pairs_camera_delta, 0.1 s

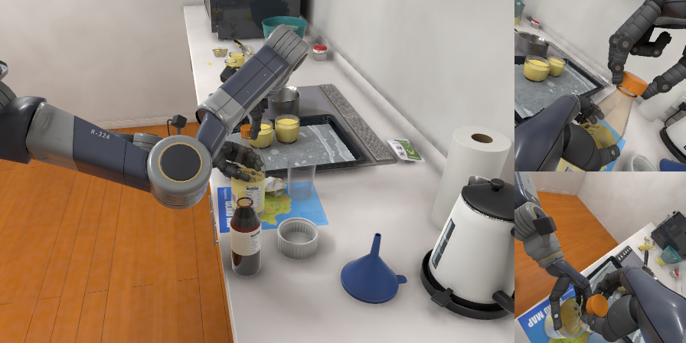R -18 -92 965, 0 84 55, -49 -48 73, 27, tips 15 25 124, 24 68 125, 6 68 125, -10 41 58, -22 41 52. L -17 2 1014, 81 57 -12, -46 51 -72, 50, tips 24 -18 124, 23 -83 125, 4 -83 125, -12 -83 121, -27 -78 109. Camera 678, -1 -83 -55

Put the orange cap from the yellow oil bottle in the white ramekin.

R: position x=+1 y=+1 z=+0 rotation rx=-0.1 ry=-0.7 rz=-0.8 grip=+1 thumb thumb_x=+0 thumb_y=-2 thumb_z=+0 index index_x=+0 index_y=+2 index_z=+0 middle middle_x=+1 middle_y=+2 middle_z=+0 ring ring_x=+0 ring_y=-1 ring_z=+1 little little_x=+0 little_y=+0 little_z=+0 | L: position x=-2 y=+11 z=+7 rotation rx=-1.2 ry=-1.0 rz=+1.0 grip=-15 thumb thumb_x=-1 thumb_y=-51 thumb_z=-24 index index_x=-2 index_y=+33 index_z=-8 middle middle_x=+0 middle_y=+19 middle_z=-4 ring ring_x=+0 ring_y=+8 ring_z=-1 little little_x=+0 little_y=+2 little_z=+0
